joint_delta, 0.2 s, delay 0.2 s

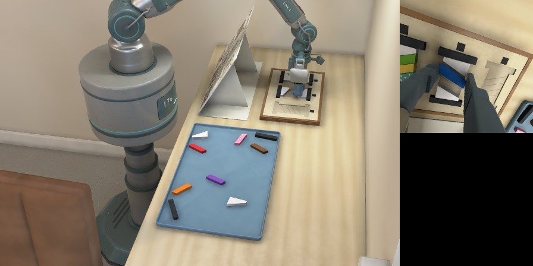R joints -31 60 85 -9 38 -153, 569 293 827, 2 -10 -99, 19 -98 11, 54. Torso joints 263. Base. Camera 958 -1368 1992, -35 70 -63, 91 41 -5

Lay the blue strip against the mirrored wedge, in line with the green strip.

R501509496500494498498 B500500500
